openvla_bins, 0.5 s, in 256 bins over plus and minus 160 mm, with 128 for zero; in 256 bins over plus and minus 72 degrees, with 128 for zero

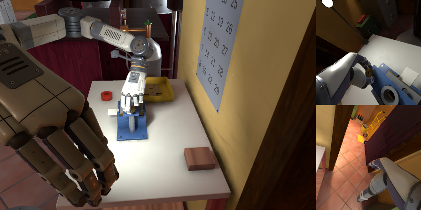R -108 63 257, -3 83 56, 92 23 -30, 96, tips 15 -12 123, 21 106 124, 4 106 125, -13 107 122, -28 104 102. L -101 10 829, -2 82 57, 25 -54 80, 22, tips 16 -28 124, 24 -64 125, 7 -66 125, -10 -43 56, -22 -42 51. Base. Camera 598, 3 -83 -56

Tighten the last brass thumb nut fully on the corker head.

128 128 128 128 128 128 255 128 128 128 128 128 128 128 128 128 128 128 128 128 128 128 128 128 128 125 215 187 18 128 129 128 128 127 129 128 127 129 128 128 128 128 128 128 128 128 128
